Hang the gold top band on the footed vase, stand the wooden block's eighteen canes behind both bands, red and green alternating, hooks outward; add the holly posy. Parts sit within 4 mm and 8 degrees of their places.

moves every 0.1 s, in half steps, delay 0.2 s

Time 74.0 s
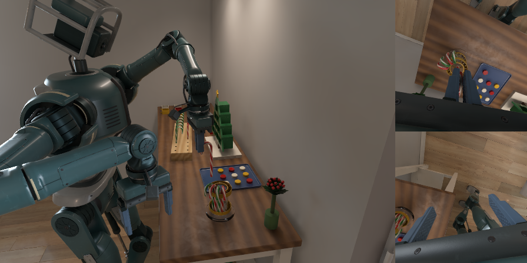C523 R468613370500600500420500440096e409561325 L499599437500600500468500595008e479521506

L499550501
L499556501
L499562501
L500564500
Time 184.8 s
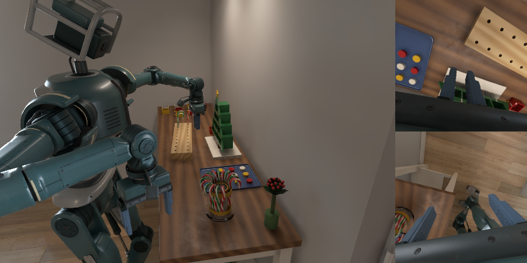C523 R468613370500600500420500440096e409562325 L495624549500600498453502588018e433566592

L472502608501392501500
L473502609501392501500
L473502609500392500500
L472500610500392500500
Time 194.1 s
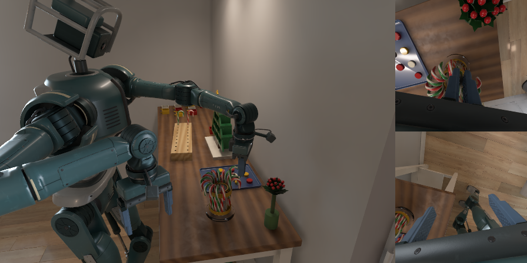C523 R468613370500600500420500440096e409561325 L535626435499600499465498406008e487569494

L500538500
L501524501
L501512501500500500504
L501504501
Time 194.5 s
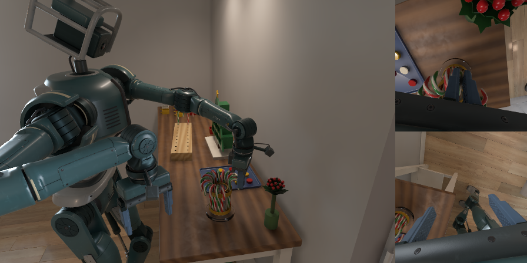C523 R468613370500600500420500440096e409561325 L535636435499600499465498406008e486573493

hold
hold
hold
L500492500
L500482500
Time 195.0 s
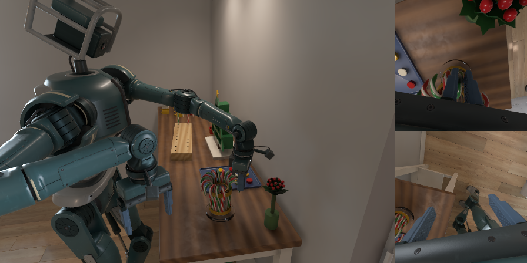C523 R468613370500600500420500440096e409561325 L535637436499600499465498406012e486574493

L499460501500498500500
L497442503500492500500
L493438510500474500500
L486450520500452500500
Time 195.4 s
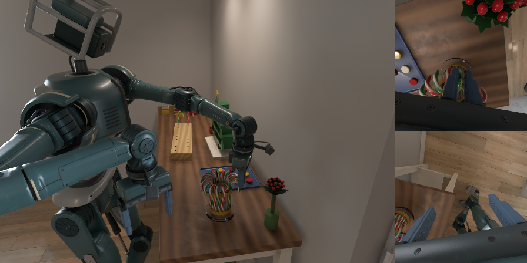C523 R468613370500600500420500440096e409561325 L535629436499600499467499406012e488570495

L479472533500424500500
L473490538500404500500
L469498542501394501500
L470500544501392501500
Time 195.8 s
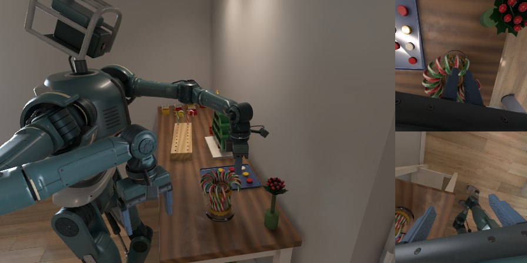C523 R468613370500600500420500440096e409561325 L531622442499600499515499401012e490567506

L469500545500392500500
L468502544500390500500
L468502544500390500500
L469502542500390503503e493518555
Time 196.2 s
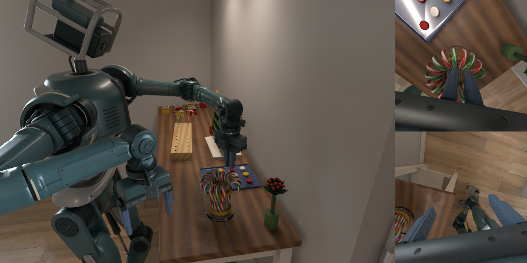C523 R468613370500600500420500440096e409561325 L524622451500600499580500440012e491568519

L470500544500390503500e492516554
L469500545501390501500
L469500548501392501500
L469502554500392500500
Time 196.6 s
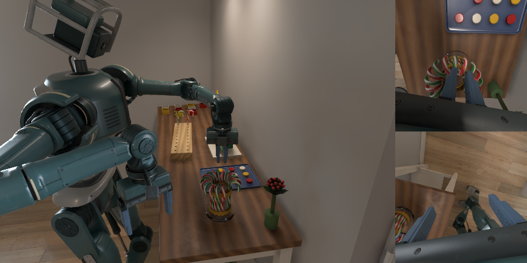C523 R468613370500600500420500440096e409561325 L518622460499600499599501514015e490571531

L470502575500390500500
L470502595501390501500
L470500615501392501500
L469500627501394501503
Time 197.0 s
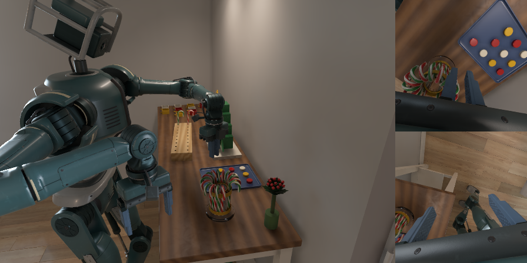C523 R468613370500600500420500440096e409561325 L512623475499600499561501579015e485573546

L469502633501392501500
L469504633501392501500
L470502632501392501500
L470502632501394501500
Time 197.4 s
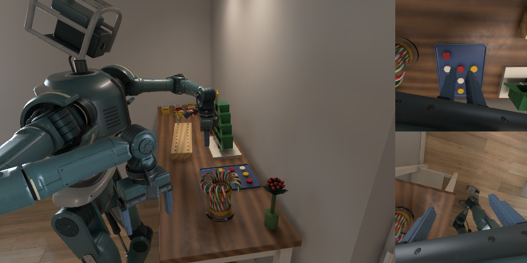C523 R468613370500600500420500440096e409561325 L506623502499600499488501599018e470573569

L470500632501394501500
L469502633501394501503
L469502633501392501500
L469502633501392501503
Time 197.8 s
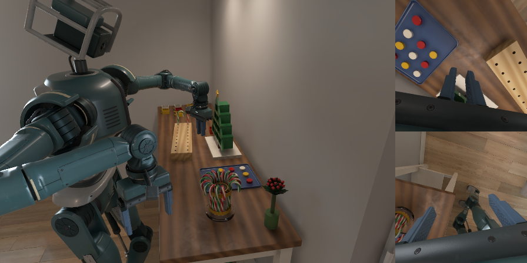C523 R468613370500600500420500440096e409561325 L500623530499600499423500563019e449570586

L470500632501394501500
L470500632501394501500
L470502632503394500500
L472502633503394500500
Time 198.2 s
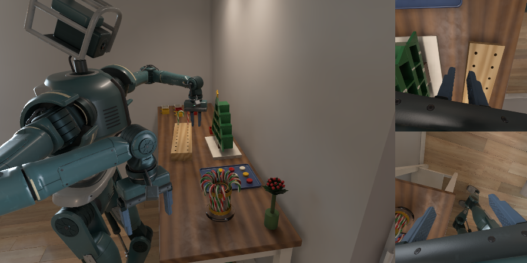C523 R468613370500600500420500440096e409561325 L494624558499600498400499491022e428564593

L470502632501394501500
L469502633501394501504
L470502632501396501500e462490501
L473502632504402501503e477498500
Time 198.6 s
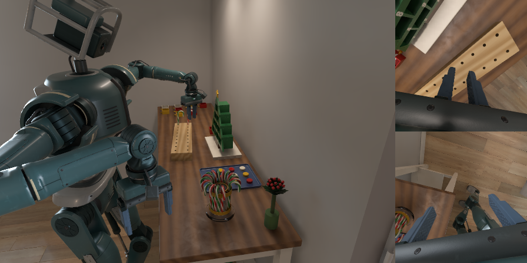C523 R468613370500600500420500440096e409561325 L488624585499600498435498424024e414559595

L486500630503420500500e499506501
L499502632501442501500
L517502627501468501500
L528504622501488501500
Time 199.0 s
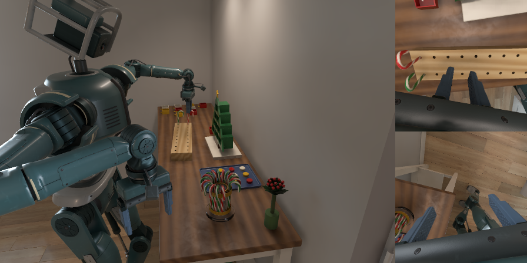C523 R468613370500600500420500440096e409561325 L485624613499600498488498401027e413559595

L531508605503498500503
L526514585
L517518551
L510516521
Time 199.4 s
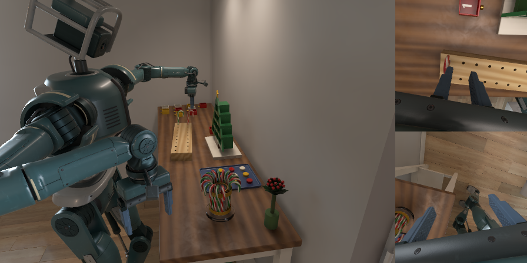C523 R468613370500600500420500440096e409561325 L490626635499600499496498400030e429564593

L506510506
L501504501500502500500
hold
hold
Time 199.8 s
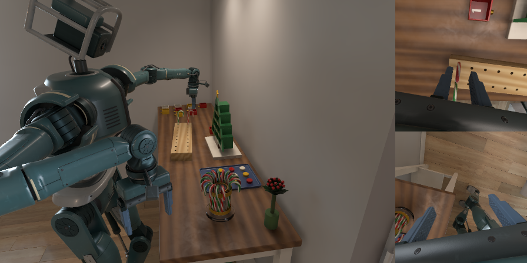C523 R468613370500600500420500440096e409561325 L492628638499600499495499400030e433566592

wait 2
L501506501500498500500
L501514501501494501500
L500526503500490503500
L501534504500488503500
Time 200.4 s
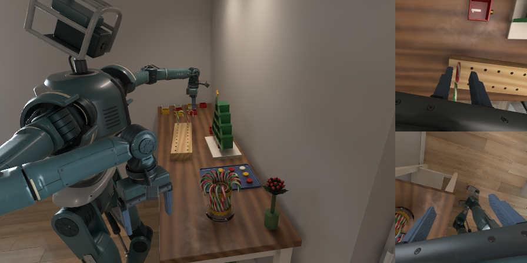C523 R468613370500600500420500440096e409561325 L492629638499600499495499400030e434566592

L500538506501490501500
L500538503501492501500
L499528501
L500518500500498500478
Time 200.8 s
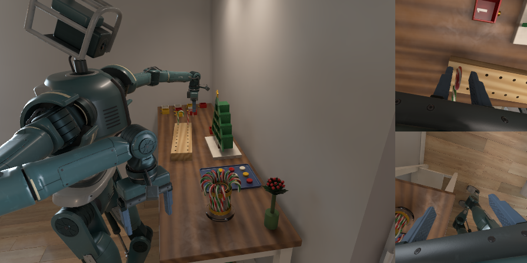C523 R468613370500600500420500440096e409561325 L492636639497600499503499400030e437569591

L500508500
hold
hold
L500500500
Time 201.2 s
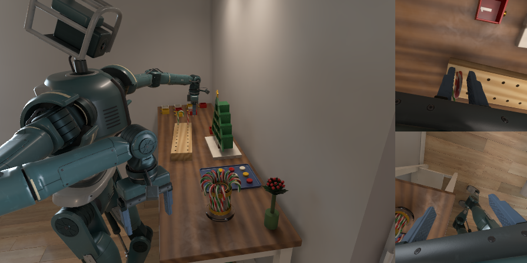C523 R468613370500600500420500440096e409561325 L492639639497600499505499400014e438570590

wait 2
L500492500500500500497
L500478500
L500452497
L500428492
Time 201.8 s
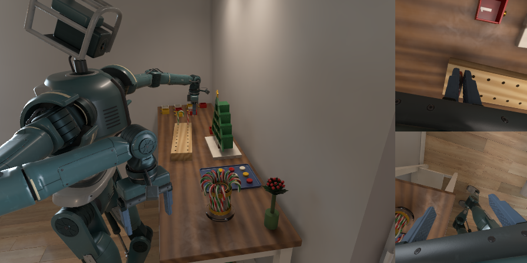C523 R468613370500600500420500440096e409561325 L492638639497600499504499400008e438569591

L500406477
L503394458
L506390438
L506392424500502500500
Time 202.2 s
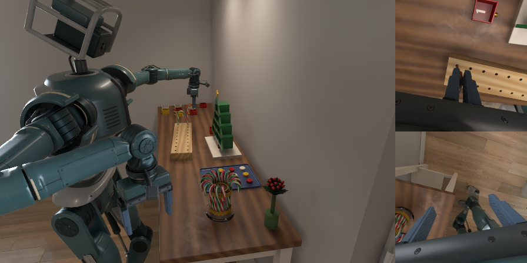C523 R468613370500600500420500440096e409561325 L492622636497600499504499400008e431564593

L506404415499510499500
L510418411497526500500
L514446407496552501500
L520472401496578501500
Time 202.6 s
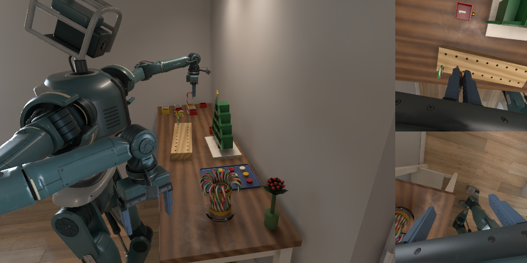C523 R468613370500600500420500440096e409561325 L493601620498600500499500400008e425561594

L521490400496598501500
L523498398494608500500
L523502398494610500500
L523502398494610500500
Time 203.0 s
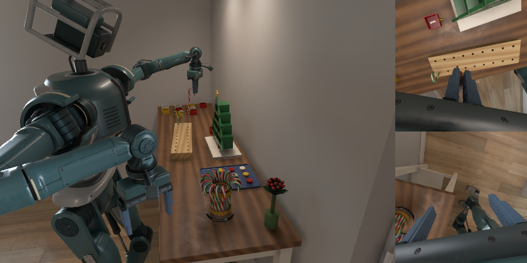C523 R468613370500600500420500440096e409561325 L496595600497600500444498417008e426561594

L523500398497608500500
Re499500499 L523500398497608500500e535498493
L524500400496610501500
L523500401494610500500
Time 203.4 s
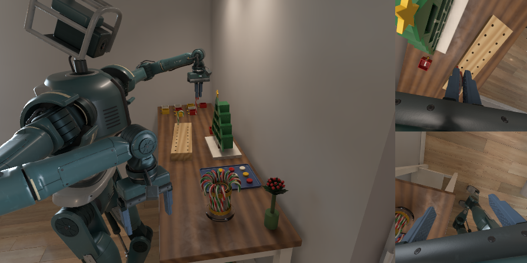C523 R468613370500600500420500440096e409561325 L500595579498600500402498481008e432561593

L521502400494610500500
L523500401496610499500
L524500400497608500500
L523500398497608500500
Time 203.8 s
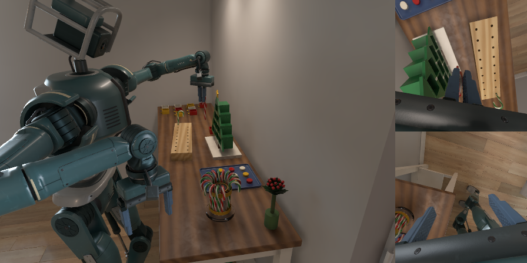C523 R468613370500600500420500440096e409561325 L505595558498600499418499557008e443562589

L521500400497610500500e566496467
L523500401497610497500
L524500400497610497500e566492459
Re500500500 L523500398497610500500e565488452
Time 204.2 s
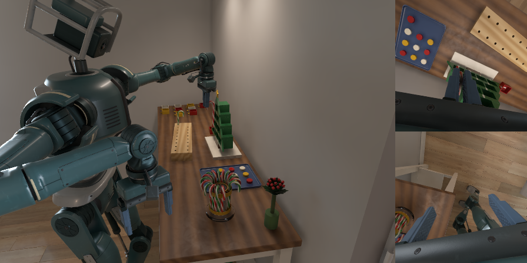C523 R468613370500600500420500440096e409561325 L509595537498600500483500598008e456562582

L523500398497610500500e564490448
L521500400497608500500e559482443
L523500401499608499500e557482441
L523500401499610499500e555484433
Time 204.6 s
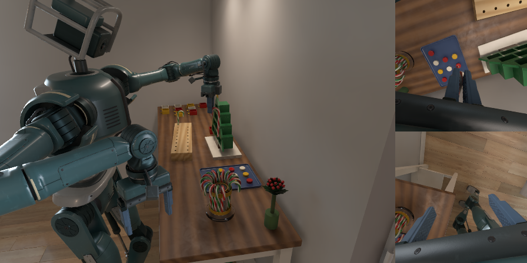C523 R468613370500600500420500440096e409561325 L513595515498600499558502581008e470559571

L523500398499610499500
L523500398497610500500
L523498398497610500500
L521500400499610499500
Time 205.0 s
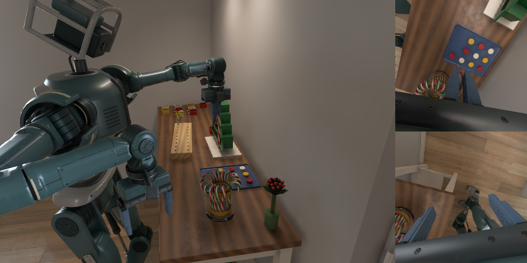C523 R468613370500600500420500440096e409561325 L518595494499600500599501517008e481557555

L521500400499610499500
L523500401499610499500
L523500401499610499500
L521500400499610499500
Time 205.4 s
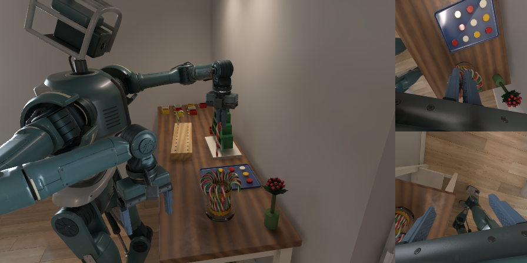C523 R468613370500600500420500440096e409561325 L522595473499600499581501442008e489557536

L521500400499610499500
L521500400499612499500
L523500401500612500500
L521500402500608500500
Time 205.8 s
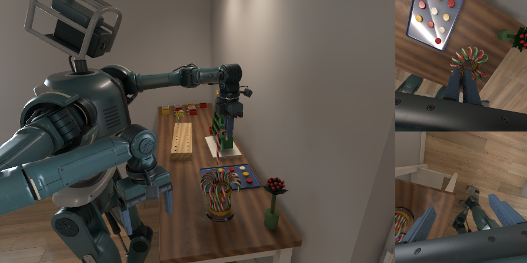C523 R468613370500600500420500440096e409561325 L526595452499600499516499401008e491555515

L518506414499592499500
L515512434499574499500
L510514462499546499500
L504512482499522499500
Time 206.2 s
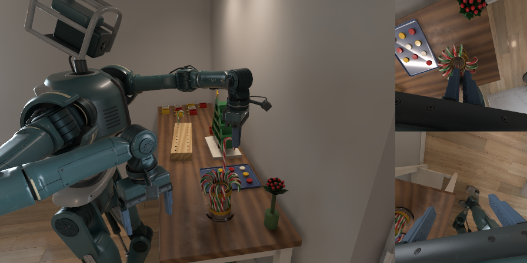C523 R468613370500600500420500440096e409561325 L530596433499600499448499415008e487553492

L503508494500508500500
hold
hold
hold
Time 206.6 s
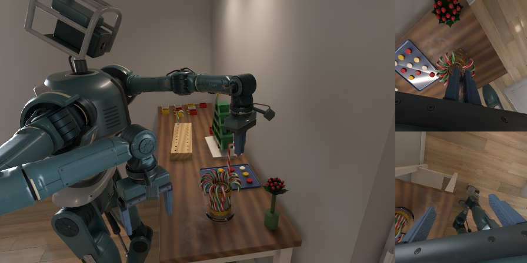C523 R468613370500600500420500440096e409561325 L531598430499600499435499424008e485554488

L500506503
L499514501
L500528500
L499540499
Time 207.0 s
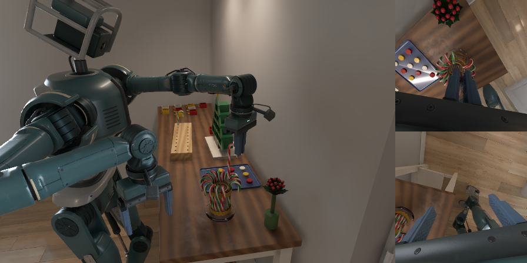C523 R468613370500600500420500440096e409561325 L531599430499600499435499424008e486555489

L500552500
L500558500
L501562501
L501564501
